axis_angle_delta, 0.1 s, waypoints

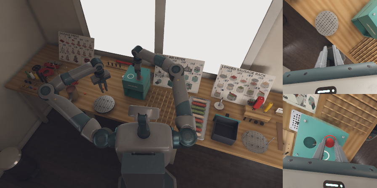R 699 60 243, -1 1 -100, -100 6 1, 33. L 489 306 317, 0 0 -100, 55 -83 0, 21. Base. Camera -448 -35 1446, 62 5 -78, 3 -100 -4

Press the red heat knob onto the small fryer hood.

right position: 0.0 0.0 0.0; rotation: 0.01 -1.00 -0.02 0.5; gripper: 2.3
left position: 0.0 0.0 0.0; rotation: 0.05 -0.41 0.91 0.4
base: 0.0 0.0 0.0
